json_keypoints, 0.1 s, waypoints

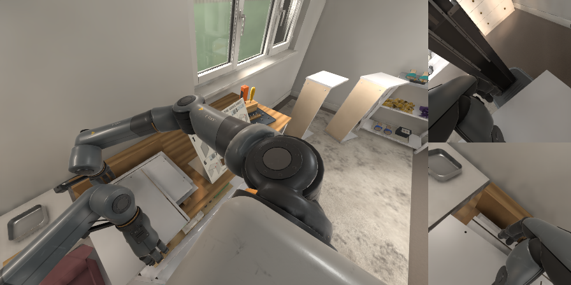R 613 -17 890, -26 2 -97, 96 -10 -26, 96, tips 17 -11 122, 29 104 124, 6 105 125, -18 105 121. L 333 7 888, 26 -4 -97, 96 -12 26, 96, tips 17 11 122, 29 -104 124, 6 -105 124, -18 -105 121. Base. Head -53 46. Camera 99 -35 1464, 42 -56 -71, -80 -60 1
{"right": {"points": [643.9, -19.7, 1006.3, 557.3, -10.9, 905.3, 668.8, -22.5, 875.4], "thumb": [16.9, -11.4, 122.4], "index": [28.9, 104.1, 124.2], "middle": [5.6, 104.6, 125.1], "ring": [-17.8, 105.3, 121.1]}, "left": {"points": [302.6, 11.8, 1003.7, 388.9, 0.3, 902.8, 277.8, 14.6, 872.8], "thumb": [16.9, 10.9, 122.2], "index": [28.9, -104.4, 123.9], "middle": [5.6, -104.9, 124.4], "ring": [-17.8, -104.9, 121.3]}, "base": [0.0, 0.0, 0.000], "head": [-0.923, 0.811]}

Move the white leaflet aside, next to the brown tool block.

{"right": {"points": [644.0, -19.8, 1019.3, 557.7, -11.0, 918.2, 668.7, -22.6, 888.5], "thumb": [17.0, -11.5, 122.6], "index": [29.0, 104.3, 124.3], "middle": [5.6, 104.8, 125.1], "ring": [-17.7, 105.3, 121.2]}, "left": {"points": [303.5, 13.2, 1023.0, 389.3, 1.8, 922.0, 279.0, 16.0, 892.2], "thumb": [16.9, 11.6, 122.0], "index": [28.6, -104.5, 123.9], "middle": [5.6, -104.2, 124.4], "ring": [-17.8, -104.0, 121.4]}, "head": [-0.905, 0.811]}
